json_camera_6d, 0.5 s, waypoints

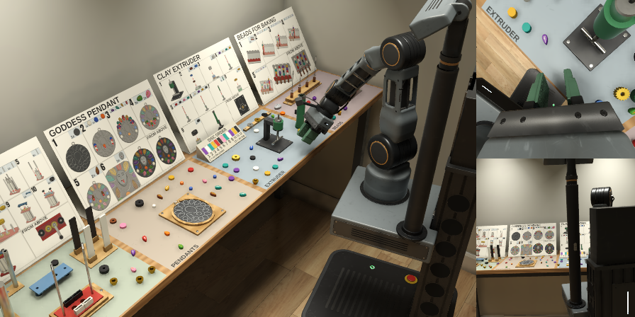R 232 -75 1958, -56 77 30, -31 -53 79, 30. Base. Camera 1879, 0 -83 -56
{"arm": {"position": [0.232, -0.075, 1.958], "rotation": [-0.766, -0.349, -0.540, -0.312, -0.532, 0.787], "gripper": 0.030}, "base": [0.000, 0.000, 0.000]}

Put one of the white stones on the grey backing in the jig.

{"arm": {"position": [0.282, -0.142, 2.058], "rotation": [-0.648, -0.625, -0.436, -0.011, -0.564, 0.825], "gripper": 0.030}, "base": [0.000, 0.000, 0.000]}
